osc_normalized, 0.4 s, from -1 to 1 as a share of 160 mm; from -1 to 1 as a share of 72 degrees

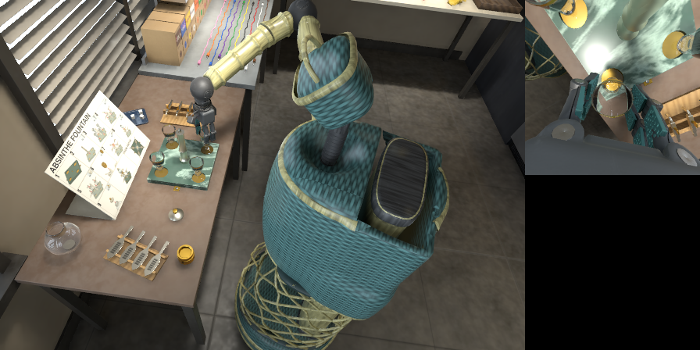R 576 -244 883, 1 1 -100, 87 -49 0, 55. Base. Camera 34 593 1869, 19 -59 -78, -92 -39 7

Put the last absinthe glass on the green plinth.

[0.004, 0.002, -0.048, 0.000, 0.000, 0.000, 0.13, 0.000, 0.000, 0.000]
